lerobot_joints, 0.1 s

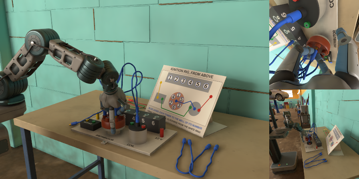R joints -7 76 42 84 -58 49 -149, 556 -265 117, 46 35 -82, -60 80 0, 9, tips 0 -13 156, 98 0 155, 0 15 156, -98 0 155. Torso joints 575. Base. Camera -203 -1076 529, 71 65 -27, 67 -74 -2
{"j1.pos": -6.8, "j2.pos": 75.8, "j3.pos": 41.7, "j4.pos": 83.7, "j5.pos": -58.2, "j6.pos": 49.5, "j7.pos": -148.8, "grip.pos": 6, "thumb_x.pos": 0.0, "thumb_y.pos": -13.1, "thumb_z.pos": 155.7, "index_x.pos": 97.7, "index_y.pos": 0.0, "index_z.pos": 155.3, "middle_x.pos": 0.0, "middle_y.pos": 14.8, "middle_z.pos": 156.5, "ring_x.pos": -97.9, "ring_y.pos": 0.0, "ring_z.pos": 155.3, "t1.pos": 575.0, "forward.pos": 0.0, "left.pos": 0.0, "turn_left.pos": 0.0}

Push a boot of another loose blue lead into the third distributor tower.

{"j1.pos": -7.2, "j2.pos": 76.2, "j3.pos": 42.4, "j4.pos": 83.7, "j5.pos": -57.1, "j6.pos": 49.1, "j7.pos": -149.8, "grip.pos": 0, "thumb_x.pos": 0.0, "thumb_y.pos": 5.9, "thumb_z.pos": 144.7, "index_x.pos": 97.7, "index_y.pos": 0.0, "index_z.pos": 155.2, "middle_x.pos": 0.0, "middle_y.pos": -18.2, "middle_z.pos": 133.5, "ring_x.pos": -97.6, "ring_y.pos": 0.0, "ring_z.pos": 155.4, "t1.pos": 574.8, "forward.pos": 0.0, "left.pos": 0.0, "turn_left.pos": 0.0}
